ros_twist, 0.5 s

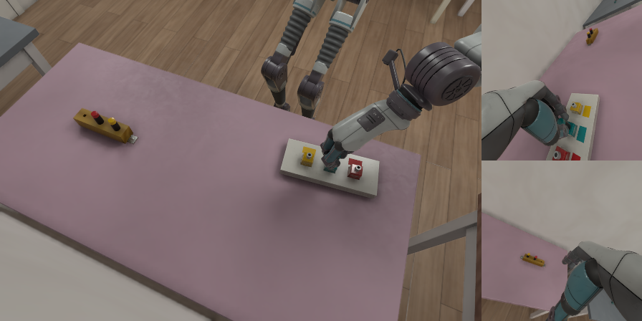R 625 -309 409, 0 0 -100, 100 0 0, 119, tips 21 -14 152, 30 130 154, 6 130 155. L 631 384 81, 1 0 -100, -90 44 -1, 6, tips 22 -44 153, 34 -72 155, 9 -71 154. Camera 1023 396 648, -37 -29 -88, -60 80 -1

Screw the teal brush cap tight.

right_twist: {linear: {x: 0.000, y: 0.000, z: 0.000}, angular: {x: 0.00, y: 0.00, z: 0.00}}
right_gripper: {position: 0.119}
right_thumb: {thumb_x: 0.000, thumb_y: 0.000, thumb_z: 0.000}
right_index: {index_x: 0.000, index_y: 0.000, index_z: 0.000}
right_middle: {middle_x: 0.000, middle_y: 0.000, middle_z: 0.000}
left_twist: {linear: {x: 0.002, y: 0.000, z: 0.000}, angular: {x: 0.01, y: 0.00, z: -1.13}}
left_gripper: {position: 0.000}
left_thumb: {thumb_x: 0.000, thumb_y: 0.000, thumb_z: 0.000}
left_index: {index_x: 0.000, index_y: 0.000, index_z: 0.000}
left_middle: {middle_x: 0.000, middle_y: 0.000, middle_z: 0.000}
